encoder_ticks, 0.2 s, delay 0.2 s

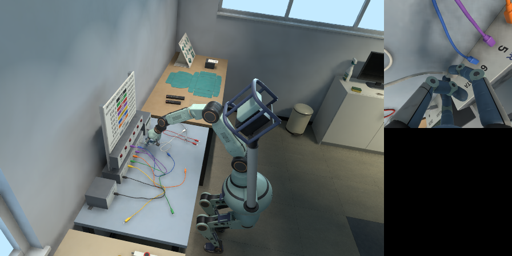R joints 13 21 93 18 27 -26, 611 -110 40, 46 0 -89, 89 0 46, 19, tips 0 27 105, 13 2 144, -12 3 144. Torso joints 104. Base. Camera 212 1174 1236, 6 -79 -61, -98 -16 10
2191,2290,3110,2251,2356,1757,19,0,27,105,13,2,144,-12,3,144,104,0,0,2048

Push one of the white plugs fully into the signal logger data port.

2188,2300,3092,2238,2358,1770,3,0,27,107,-2,2,137,3,2,137,104,0,0,2048
